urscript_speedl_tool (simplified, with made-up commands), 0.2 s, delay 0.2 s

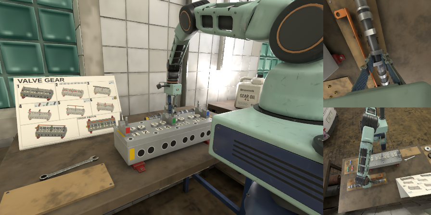R 65 294 929, 0 100 0, -53 0 85, 25. Base. Camera 1159, 1 27 96, 100 -2 0

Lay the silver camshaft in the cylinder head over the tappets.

speedl(in_tool([0.001, -0.005, -0.091, 0.00, 0.00, 0.00]), a=5)
rq_move(254)
set_base([0.000, 0.000, 0.00])
